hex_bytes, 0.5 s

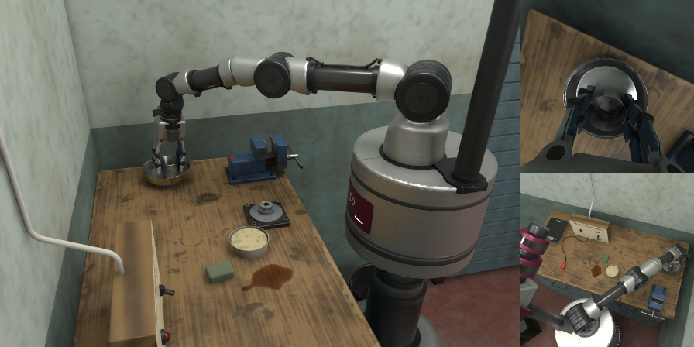R -290 705 1266, -15 99 1, 90 13 41, 55. Camera 754, 0 50 86, 100 0 0

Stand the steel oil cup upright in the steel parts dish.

7FD80380E80080080068B
